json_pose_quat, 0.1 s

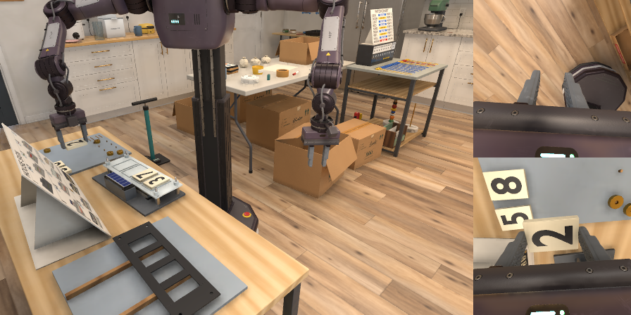R 390 -393 116, 0 0 -100, -85 52 0, 74. L 360 516 117, 0 0 -100, 26 -97 0, 34. Base. Camera 1335 485 618, -86 -22 -46, -24 97 -1
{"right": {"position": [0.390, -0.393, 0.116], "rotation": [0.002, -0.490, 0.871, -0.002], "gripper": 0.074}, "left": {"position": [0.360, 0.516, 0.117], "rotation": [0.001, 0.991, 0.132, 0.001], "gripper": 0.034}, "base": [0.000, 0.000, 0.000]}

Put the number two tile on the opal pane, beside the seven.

{"right": {"position": [0.400, -0.328, 0.119], "rotation": [0.001, -0.496, 0.868, -0.001], "gripper": 0.064}}
